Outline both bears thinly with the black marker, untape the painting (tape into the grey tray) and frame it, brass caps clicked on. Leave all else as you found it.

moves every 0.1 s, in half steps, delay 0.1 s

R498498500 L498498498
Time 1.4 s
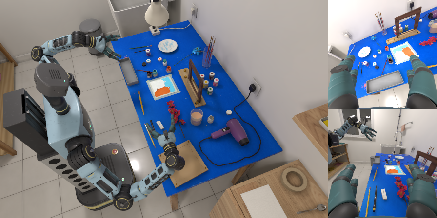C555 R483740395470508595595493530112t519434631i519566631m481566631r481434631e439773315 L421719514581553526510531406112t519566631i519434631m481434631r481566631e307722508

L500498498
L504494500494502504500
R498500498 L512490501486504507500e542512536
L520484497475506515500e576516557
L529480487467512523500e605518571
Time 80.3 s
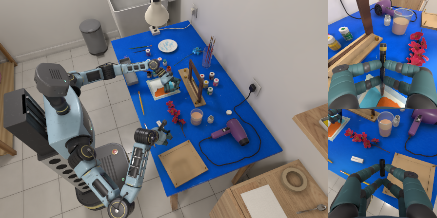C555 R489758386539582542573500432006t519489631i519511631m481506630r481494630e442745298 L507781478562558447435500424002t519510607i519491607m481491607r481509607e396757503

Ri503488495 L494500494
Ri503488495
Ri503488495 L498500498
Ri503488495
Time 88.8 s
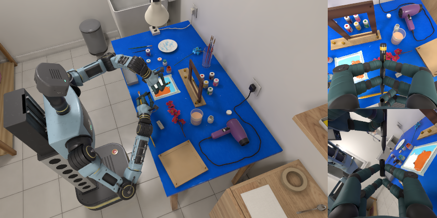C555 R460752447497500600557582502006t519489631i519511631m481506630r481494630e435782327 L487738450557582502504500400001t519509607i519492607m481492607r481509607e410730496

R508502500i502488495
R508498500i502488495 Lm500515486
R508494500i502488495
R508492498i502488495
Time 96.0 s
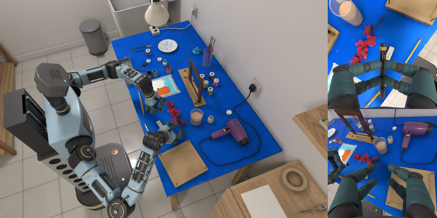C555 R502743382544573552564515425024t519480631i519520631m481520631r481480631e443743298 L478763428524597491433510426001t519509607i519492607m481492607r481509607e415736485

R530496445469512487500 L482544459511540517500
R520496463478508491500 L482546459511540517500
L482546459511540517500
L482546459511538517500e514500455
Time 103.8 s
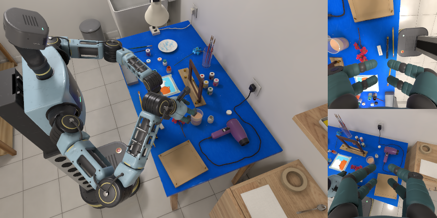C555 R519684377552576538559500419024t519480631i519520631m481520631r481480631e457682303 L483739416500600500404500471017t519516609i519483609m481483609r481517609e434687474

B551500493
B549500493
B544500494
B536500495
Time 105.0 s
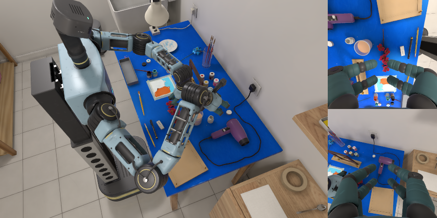C555 R546684384553576537557500418024t519480631i519520631m481520631r481480631e480682310 L512738423500600500404500473017t519516609i519483609m481483609r481517609e462687482

L457540562500498498500
L438556587
L432560595500496498500
L432564597
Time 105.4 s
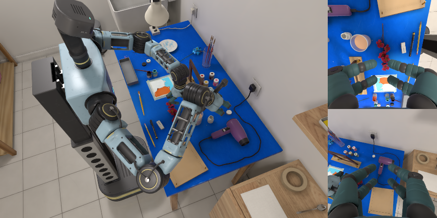C555 R546684384553577537557500418024t519480631i519520631m481520631r481480631e480682310 L506745433501600500404501473019t519517609i519483609m481482609r481518609e457693496

L434564595502496498500e442528594
L434564595e436522589
L434564595e432516585
L432564595500498500500
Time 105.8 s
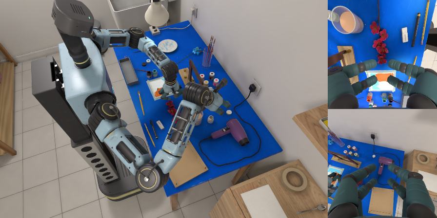C555 R547684384553577537557500418024t519480631i519520631m481520631r481480631e479682310 L496755448503600500404503471019t519517609i519482609m481482609r481518609e446697511

L434564597500496500500
L434564595502496498500
L434564595
L434562595502498498500
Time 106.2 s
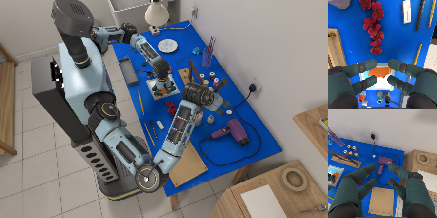C555 R546684384553577537557500418024t519480631i519520631m481520631r481480631e479682310 L485766464504600501405504469019t519517609i519482609m481482609r481518609e433700523

L434562595
L434562593500496498500
L436562591e422488541
L442560584e432486533
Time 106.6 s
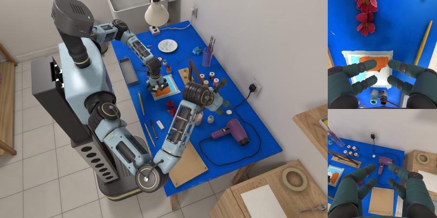C555 R546684384553577537557500418024t519480631i519520631m481520631r481480631e479682310 L475777479505600501405505468019t519517609i519482609m481482609r481518609e418699531

L451556574502498498500
L462552554
L472548537
L483532519
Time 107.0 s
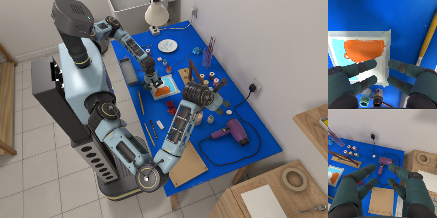C555 R546684384553577537557500418024t519480631i519520631m481520631r481480631e480682310 L467786491505600502406506467019t519517609i519482609m481482609r481518609e411698534

L492518510
hold
hold
hold
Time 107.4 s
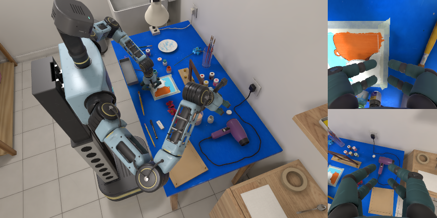C555 R546684384553577537557500418024t519480631i519520631m481520631r481480631e480682310 L466789493505600502406506467019t519517609i519482609m481482609r481518609e410699534

hold
hold
hold
L500498498
hold
hold
hold
L498500500
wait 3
L496512498
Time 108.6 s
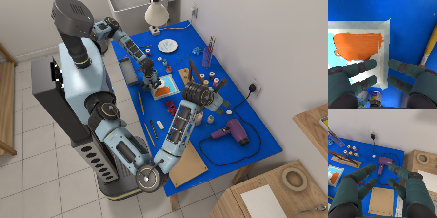C555 R546684384553577537557500418024t519480631i519520631m481520631r481480631e480682310 L466789493505600502406506467019t519517609i519482609m481482609r481518609e410699534

L496524498
L494534498
L496536498498500500500
L496532498
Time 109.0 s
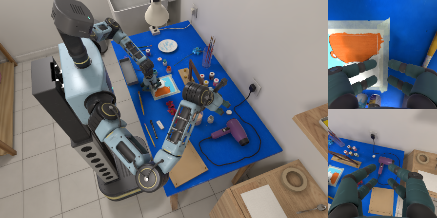C555 R546684384553577537557500418024t519480631i519520631m481520631r481480631e480682310 L465793492505600502406506467019t519517609i519482609m481482609r481518609e411701533

L498526500
L498516498
hold
L496506500i500500501
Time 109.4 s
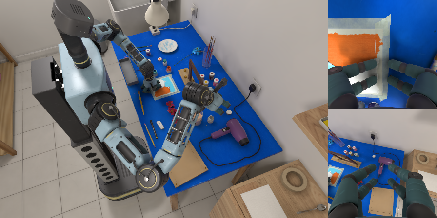C555 R546684384553577537557500418024t519480631i519520631m481520631r481480631e480682310 L465797492505600501406506467018t519517609i519483608m481483608r481517608e411702532

Lt500501501
Lm500500501
Lm500499502
hold
Li500499502r500501502
L496508500
Lt500502501m500499502
hold
L496506500
Lm500499502
Li500499502m500499503
Lt500501501r500501502
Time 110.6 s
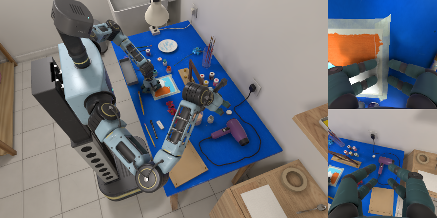C555 R546684384553577537557500418024t519480631i519520631m481520631r481480631e480682311 L466797492506600502406506467019t519518609i519483609m481483609r481517609e411702532

hold
Lt500501501
Lm500498502
hold
L494508500t500500501
L492508500i500498501
L490508498
L488508497m500498502r500502501
L486508495
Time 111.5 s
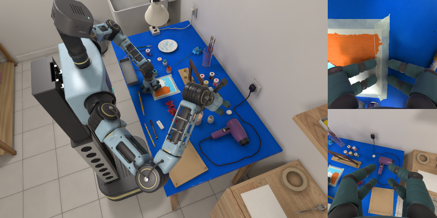C555 R546684384553577537557500418024t519480631i519520631m481520631r481480631e480682310 L465797492506600502406506467020t519517609i519482609m481482609r481517609e411702532

L484508495
L484508497
L484508497i500500501m500500502r500502501
L482508497t500501500i500501501
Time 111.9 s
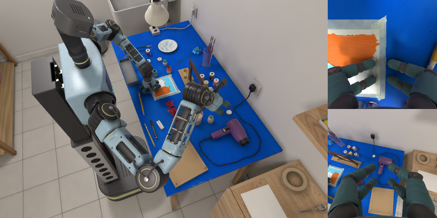C555 R546684384553577537557500418024t519480631i519520631m481520631r481480631e480682310 L464796491506600502406506467022t519517610i519480610m481480610r481518609e410702533

L480510495i500502500m500502501
L480510495i500504500m500503501
L478510495m500504500r500500499
L476510495i500506499m500506500
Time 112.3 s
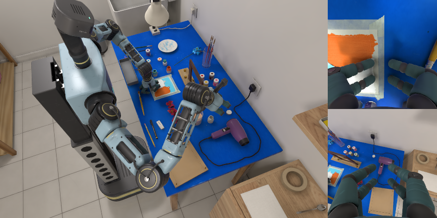C555 R547684384553577537557500418024t519480631i519520631m481520631r481480631e480682310 L463796491507600502406507467025t519518610i519477611m481478611r481519610e410702533

L476512493t500499500i500508498m500507499r500499500
L478512495i500509497m500508498r500499500
hold
Lt500501500i500502499
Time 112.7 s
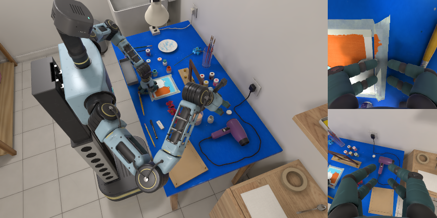C555 R546684384553577537557500418024t519480631i519520631m481520631r481480631e480682310 L461797490506600502406506467015t519516608i519485609m481484609r481516608e409702533

Lt500502501i500498500
Li500497500
Lt500503502m500500501r500502502
hold
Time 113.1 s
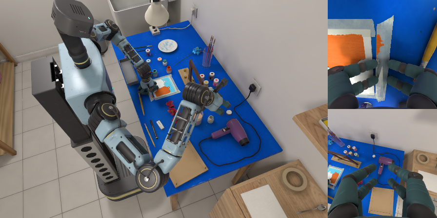C555 R546684384553577537557500418024t519480631i519520631m481520631r481480631e480682310 L461797490505600501406505467018t519516608i519483609m481485609r481516608e409702533

Lm500499501r500503502
L496504500500500502500t500501501i500501500m500501500r500500501
L496502500t500499499i500504498m500503498r500498499
L496500502
L498500502500500498500
L498498502502498492500t500499500m500503499
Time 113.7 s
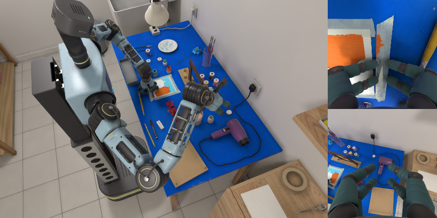C555 R547684384553577537557500418024t519480631i519520631m481520631r481480631e480682310 L461797490504600501406505467014t519516607i519486608m481485608r481515607e409702533

L498498502505498484500r500499500
L498496502507498484500
L498492502t500499500r500499500
L500490500500500496500t500499500m500502499
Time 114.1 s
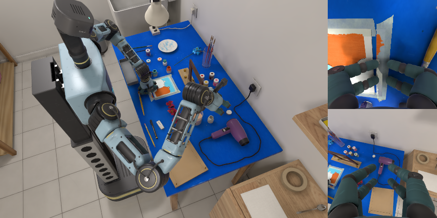C555 R546684384553577537557500418024t519480631i519520631m481520631r481480631e480682310 L461797491511599504407512466013t519515608i519486607m481487608r481514607e407702533

R498500500 L500488500498500502500t500499500i500501500r500499500
L500486500498500506500t500499500i500501500m500501500r500499500
L498488500498500508500t500501501i500499501m500499501r500501501
Lt500499500i500501500m500502500r500498500
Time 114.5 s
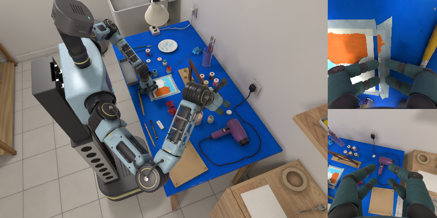C555 R546684384553577537557500418024t519480631i519520631m481520631r481480631e480682310 L461795491510599503406511466011t519514608i519487607m481488607r481513607e407701534

Lt500501501i500499501m500499501r500501501
Lt500499500i500501500m500501500r500498500
Lt500499500i500502500m500502500
L498496500500500502500r500498499
L498488500498500506500t500500501i500499501m500499501r500501501
